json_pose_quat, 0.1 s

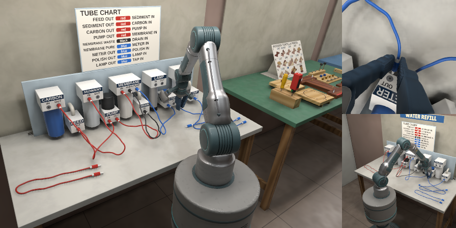R 639 -110 50, 27 -9 -96, -28 95 -17, 12. Base. Camera -648 506 796, 80 -35 -49, -37 -93 6
{"arm": {"position": [0.639, -0.110, 0.050], "rotation": [0.129, -0.150, 0.978, -0.067], "gripper": 0.012}, "base": [0.000, 0.000, 0.000]}

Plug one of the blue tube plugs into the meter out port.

{"arm": {"position": [0.642, -0.110, 0.050], "rotation": [0.128, -0.150, 0.978, -0.067], "gripper": 0.002}}
